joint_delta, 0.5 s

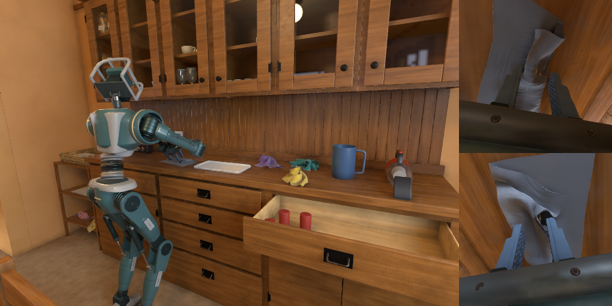R joints 59 19 -75 114 -148 101 169, 449 -18 228, 52 1 -85, -85 -2 -52, 30. L joints 81 34 -96 119 47 -84 1, 462 93 232, 52 1 -86, 86 2 52, 36. Torso joints 438. Base. Camera -770 -1289 599, 80 56 -20, 57 -82 -3

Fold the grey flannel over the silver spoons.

R529485589400685543416526 L526505557403722490364520 B500500500
